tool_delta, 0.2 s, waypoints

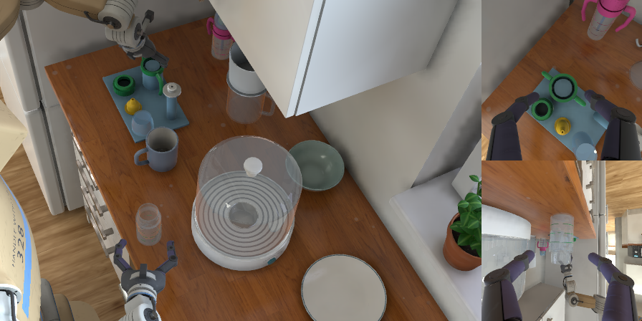R -79 1444 713, -2 38 93, -100 -1 -1, 88, tips 0 -53 146, 0 51 147. L -112 1411 1232, 18 89 42, 92 0 -39, 74, tips 0 45 146, 0 -45 146. Base. Camera 1537, 8 83 55, 100 -9 0

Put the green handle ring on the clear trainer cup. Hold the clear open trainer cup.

R503499545500500500499t500500500i500500500 L493505542498499505501t500500500i500500500 B500500500
